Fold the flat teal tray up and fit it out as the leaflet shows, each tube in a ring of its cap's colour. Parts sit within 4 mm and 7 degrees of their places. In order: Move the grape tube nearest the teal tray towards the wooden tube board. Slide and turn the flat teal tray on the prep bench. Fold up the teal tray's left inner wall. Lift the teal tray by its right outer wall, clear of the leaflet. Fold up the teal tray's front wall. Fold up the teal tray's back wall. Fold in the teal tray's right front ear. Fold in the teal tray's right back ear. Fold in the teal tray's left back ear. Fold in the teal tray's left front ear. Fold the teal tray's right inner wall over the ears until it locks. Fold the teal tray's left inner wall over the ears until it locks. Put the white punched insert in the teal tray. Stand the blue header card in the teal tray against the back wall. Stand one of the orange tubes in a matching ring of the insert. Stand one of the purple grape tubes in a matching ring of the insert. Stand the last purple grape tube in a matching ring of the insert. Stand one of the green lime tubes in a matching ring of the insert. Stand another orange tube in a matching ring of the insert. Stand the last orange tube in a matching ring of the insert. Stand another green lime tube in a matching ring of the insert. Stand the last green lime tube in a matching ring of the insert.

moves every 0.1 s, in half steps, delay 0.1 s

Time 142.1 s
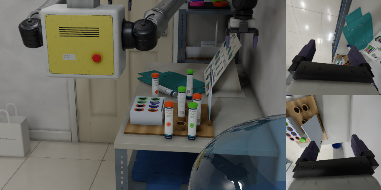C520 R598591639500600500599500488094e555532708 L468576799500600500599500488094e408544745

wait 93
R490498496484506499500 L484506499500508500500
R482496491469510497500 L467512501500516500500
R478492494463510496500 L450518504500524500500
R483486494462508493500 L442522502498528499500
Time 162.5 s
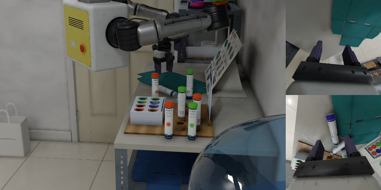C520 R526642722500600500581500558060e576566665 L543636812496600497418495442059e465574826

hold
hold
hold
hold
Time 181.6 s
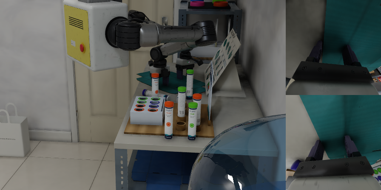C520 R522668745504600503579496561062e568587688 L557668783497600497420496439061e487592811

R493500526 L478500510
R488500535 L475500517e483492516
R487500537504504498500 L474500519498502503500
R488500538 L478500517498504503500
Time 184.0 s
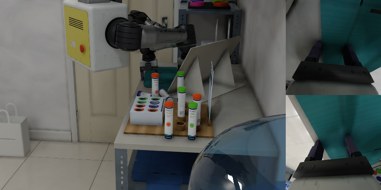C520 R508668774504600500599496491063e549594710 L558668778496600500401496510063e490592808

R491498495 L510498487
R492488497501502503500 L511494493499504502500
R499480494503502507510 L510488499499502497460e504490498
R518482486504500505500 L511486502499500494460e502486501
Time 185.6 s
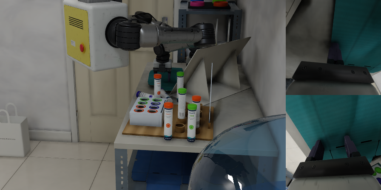C520 R525664759501599514599500488059e567590688 L571666777500600500401500512000e497593800

R500530496 L500524496
R501526494
hold
L497520493
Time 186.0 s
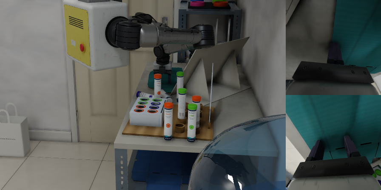C520 R526667759501599514599500489059e567591689 L571667777500600499401500512000e497594799

hold
hold
hold
R496514488
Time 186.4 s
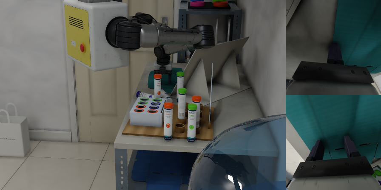C520 R526667759502599514599500489059e567591689 L572667777500600500401500512000e498594799

hold
hold
hold
R494502494500500500500 L494504494500500500510
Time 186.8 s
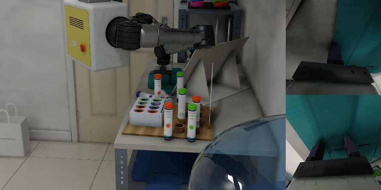C520 R527667759502599514599500488059e567591689 L572668777500600500401500512000e497594799

L496504495500500500505
hold
R493508493 L495504497
hold
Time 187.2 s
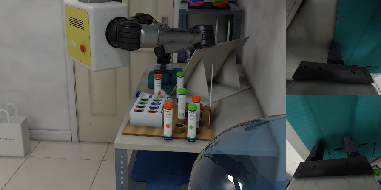C520 R527666760503599515599499488059e567591689 L572667777500600500401500512004e497594799

hold
hold
hold
hold
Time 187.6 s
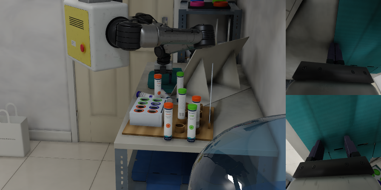C520 R527666760503599515599499488059e567591689 L572667777500600500401500512000e497594799

hold
hold
hold
Re499500502
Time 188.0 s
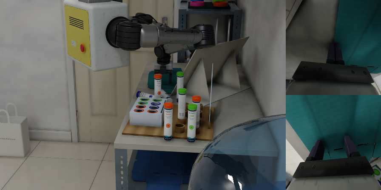C520 R527666760503599515599499488059e567591689 L572668777500600500401500512000e497594799

Re494474513
Re489442529
Re482424536
Re473424540
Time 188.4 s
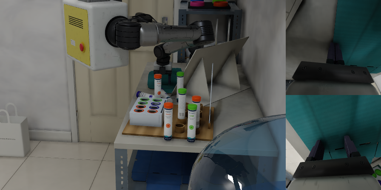C520 R526667759502599515599500488059e565581693 L571668776500600500401500512000e497594799

Re468426541
Re464434539
Re463442536
hold
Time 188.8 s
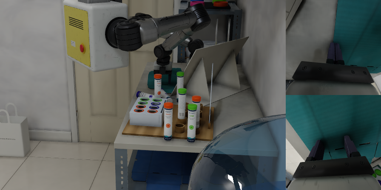C520 R526667759502599515599500488059e558566701 L571668777500600500401500512000e497594799

hold
hold
hold
hold
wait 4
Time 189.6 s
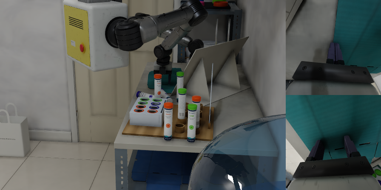C520 R526667759502599514599500488059e557565702 L571668777500600500401500512000e497594799

hold
hold
hold
hold
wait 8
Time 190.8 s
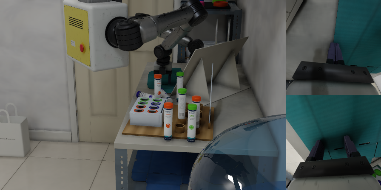C520 R526667759502599514599500488059e557565702 L571668777500600500401500512000e497594799

hold
hold
hold
hold
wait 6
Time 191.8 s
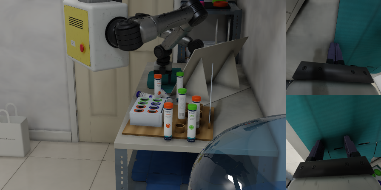C520 R526667759502599514599500488059e557565702 L571668777500600500401500512000e497594799

hold
hold
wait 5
R498492499 L498498499
R497482501e503496495 L498494499
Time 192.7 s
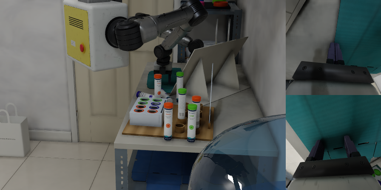C520 R526667759502599514599500488059e557565702 L571668777500600500401500512000e497594799

R490478508498498499500e506504494 L500488500
R483482516494498499500e496506507 L500484500500500500540
R474490524492496497500 L497484501500500500540
R464500527489496498500 L492488502499498502540
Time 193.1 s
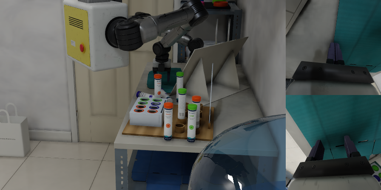C520 R523663761502599511599499489059e556566703 L571665776500600500401500512000e497592800

R464504527489496498500e476526532 L487492502500494504540
R464504527490496496500e483538524 L485498502501492506540
R468506525490496496500e484546523 L486502500501492506540
R469506523492496497500e483540520 L487502502500494504534
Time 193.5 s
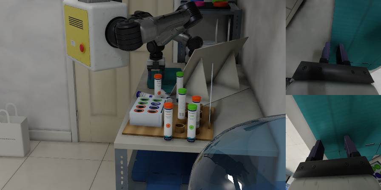C520 R516663767504600504600496493059e552573709 L568664777497600500400497508030e496591802

R477504519494496499500e486528515 L489502503500496504500
R485502512496498500500e488512511 L492502502501496503500
R494500506
R497502501
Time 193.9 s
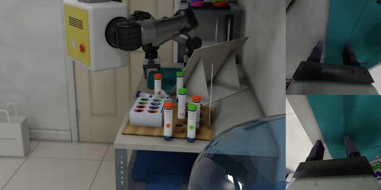C520 R511664770505600500600495495059e549577712 L566664777495600500400495504060e496591802

L498500499
hold
hold
hold
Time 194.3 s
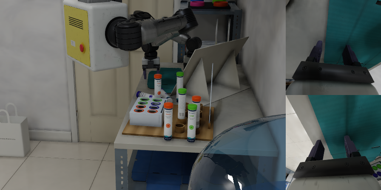C520 R511664770505600500600495495059e549577712 L566664777495600500400495504060e495591802

hold
R500510500 L500510500
R500520500e503526499 L500522500
R500524500e506538494 L500526500
R500522500e506534494 L498522499
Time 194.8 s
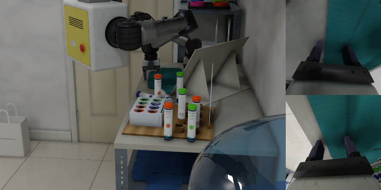C520 R511668770505600500600495495059e549581712 L566668777495600500400495505060e496594802

R507512500 L493512500e496502502
R514506500 L486508500
R517504499 L481506500
R515504498500498500500 L478506501
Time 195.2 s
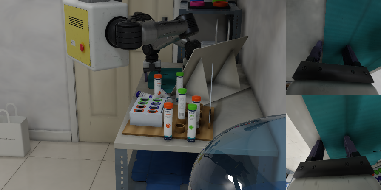C520 R513668771505600500600495495060e550582711 L565668777496600500400496505061e495593803

R509502494498494499500 L481504505499496502500
R507502493499492497500 L481504507500490504500
R505502491501490498500 L479504511500488504500
R506502490501486498500 L478502512501486503500
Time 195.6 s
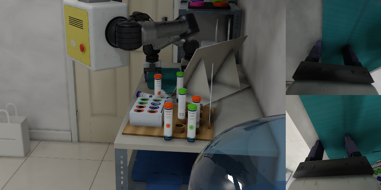C520 R512668769504600500600496501062e551582710 L563668778496600500400496499062e493593805

R506502490499484497500 L476504516501484503500
R507502488499484497500 L476504516500482504500
R510502487500482496500 L478504517500482504507
R514502485500480496500 L479504515500480504500
